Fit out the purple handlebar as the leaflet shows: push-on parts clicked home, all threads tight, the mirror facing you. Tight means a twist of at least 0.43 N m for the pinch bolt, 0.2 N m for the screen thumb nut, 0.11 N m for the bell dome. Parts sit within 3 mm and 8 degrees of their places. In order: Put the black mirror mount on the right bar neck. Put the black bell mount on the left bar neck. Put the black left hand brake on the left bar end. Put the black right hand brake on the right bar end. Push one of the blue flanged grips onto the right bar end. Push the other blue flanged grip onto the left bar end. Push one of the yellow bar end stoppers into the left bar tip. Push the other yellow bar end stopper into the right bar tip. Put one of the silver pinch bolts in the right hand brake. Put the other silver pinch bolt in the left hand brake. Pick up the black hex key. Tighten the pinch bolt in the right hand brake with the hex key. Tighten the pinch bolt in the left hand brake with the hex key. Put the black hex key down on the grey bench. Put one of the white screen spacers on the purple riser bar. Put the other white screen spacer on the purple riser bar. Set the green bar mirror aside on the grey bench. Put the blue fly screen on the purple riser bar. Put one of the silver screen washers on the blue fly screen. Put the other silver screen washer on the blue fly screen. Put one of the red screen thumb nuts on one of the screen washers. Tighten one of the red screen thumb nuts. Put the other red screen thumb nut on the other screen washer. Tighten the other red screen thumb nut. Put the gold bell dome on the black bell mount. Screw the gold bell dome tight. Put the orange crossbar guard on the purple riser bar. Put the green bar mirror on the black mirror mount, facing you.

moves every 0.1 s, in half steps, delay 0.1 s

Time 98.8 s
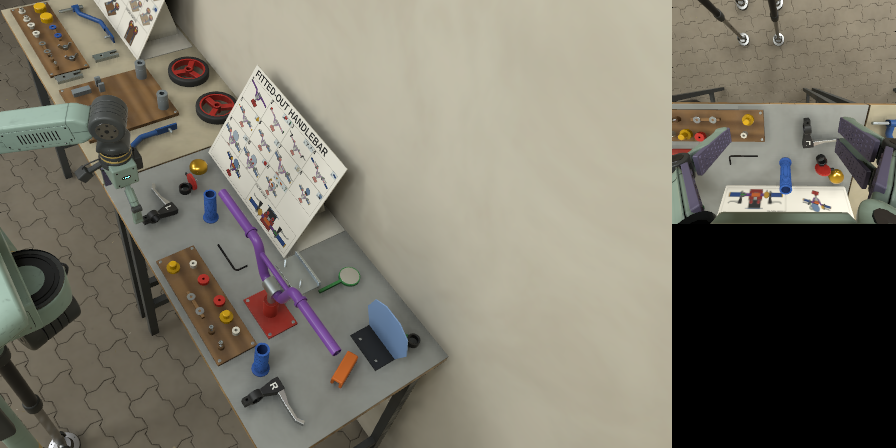C551 R419768467500600500443500582120e334728447

hold
R511492488
R525480469500500503500
R542468449503500505500e542480531
R555458434503500505500e562490554
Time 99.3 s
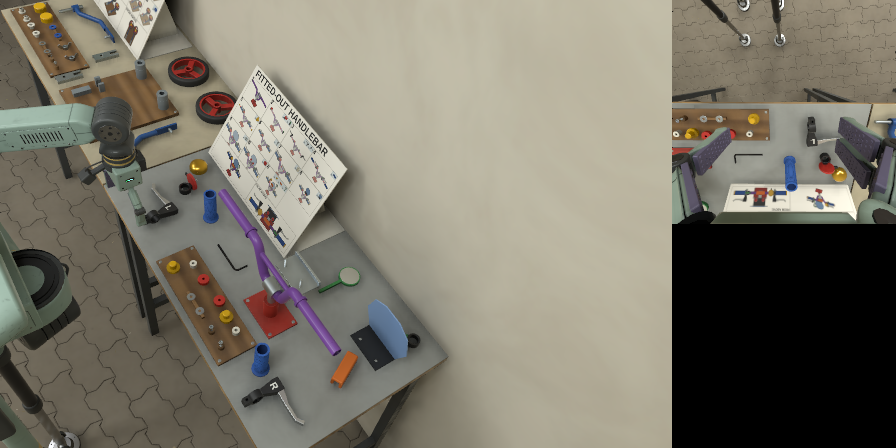C551 R423765462499600500442499582120e336725448

R561454428504502501500e571486552
R563448422507502498500e581486553
R557442420509502492500e583498554
R552434420512502484500e576494543
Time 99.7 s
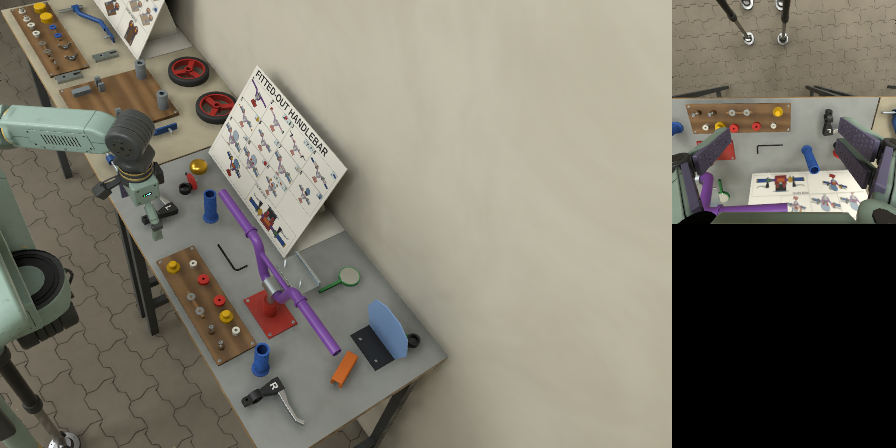C551 R436755447498600506443494582120e350722458

R539428425513500477500e560488526
R528420426515500468500e548486515
R520420432515502465500e545488513
R513422437515502465500e546484508
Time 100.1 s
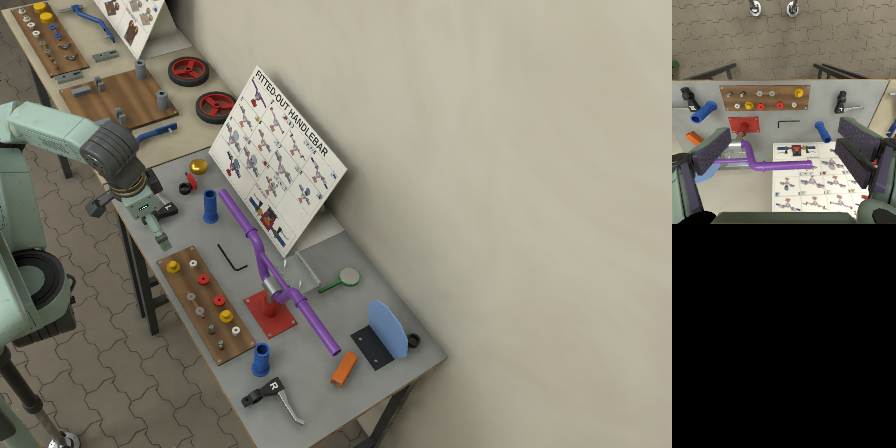C551 R443738431517597517443496582120e364719465

R509432447512502471500e538480502
R504448459509500478500e533480499
R504466474505500486500e524486500
R502482486
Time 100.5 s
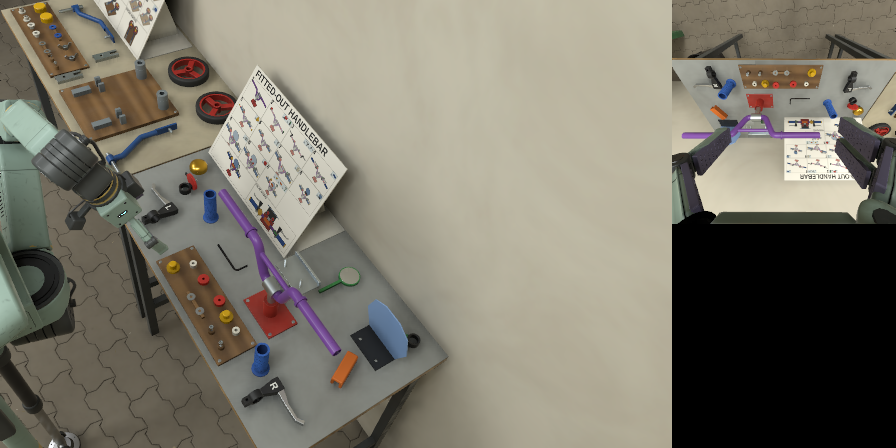C551 R445726420535590525442500582120e372715465

R501492493501500498500
R501496498
hold
hold
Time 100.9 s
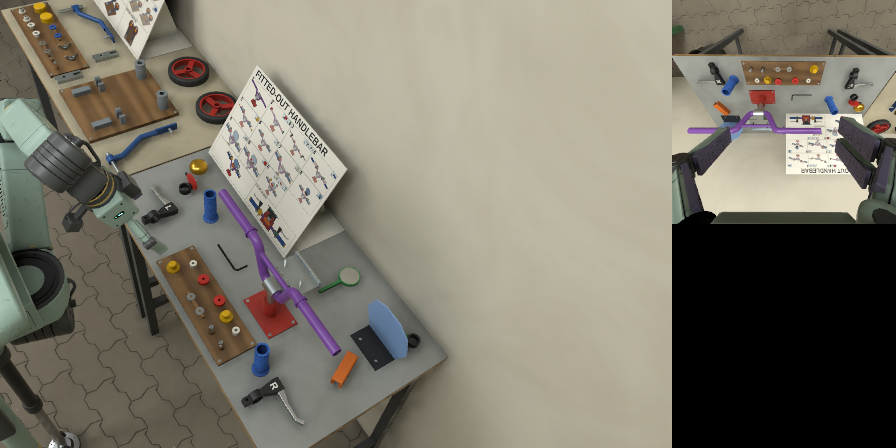C551 R445724419537589526443500582120e374713465

hold
R526512501494494498460
R557524502487486494460
R587534504480478493460
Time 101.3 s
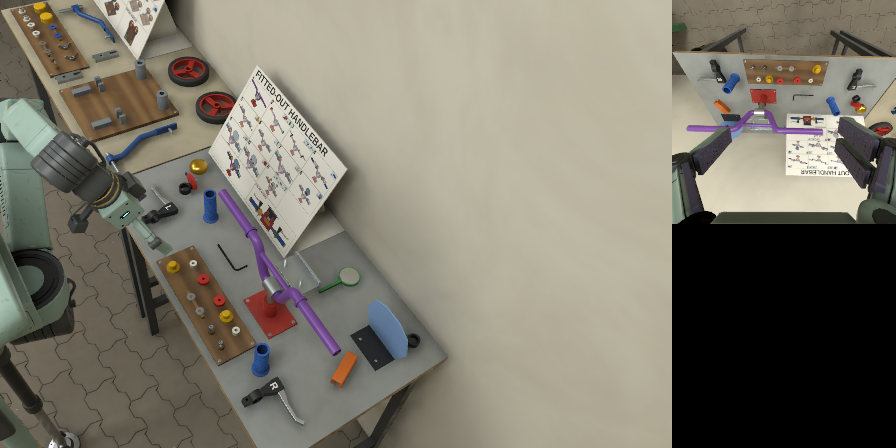C551 R449725419537590525440503580117e374714465

R602540505474472493460
R609542506470466492460e549492505
R609540506467464492460e584520526
R614538504466462494460e610542536
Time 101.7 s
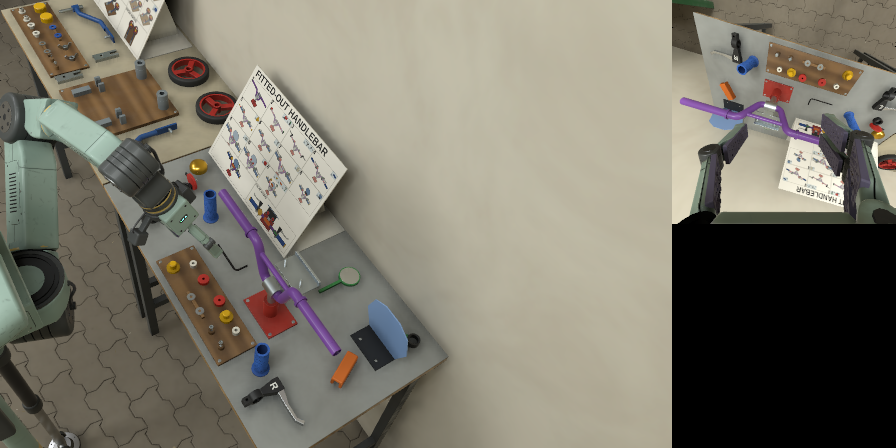C551 R470734420536592515424520562084e382711465

R616538504467460495460e611544528
R618534502467456498460e604536515
R616530501467456501460e602532505
R616530501469456505467e594520493
